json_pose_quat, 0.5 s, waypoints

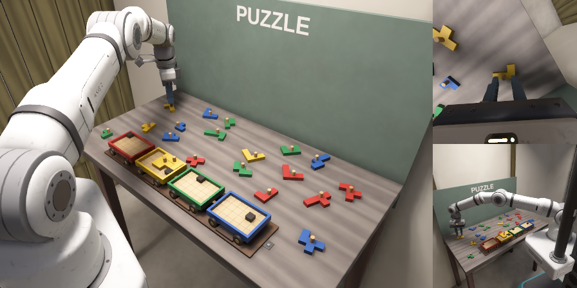R 533 580 45, -1 0 -100, 33 94 0, 25. Base. Camera 115 -399 589, 43 69 -58, 84 -55 -3
{"arm": {"position": [0.533, 0.580, 0.045], "rotation": [0.004, -0.168, -0.986, 0.002], "gripper": 0.025}, "base": [0.000, 0.000, 0.000]}

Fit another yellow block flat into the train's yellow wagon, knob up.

{"arm": {"position": [0.534, 0.581, 0.039], "rotation": [0.003, -0.167, -0.986, -0.001]}}
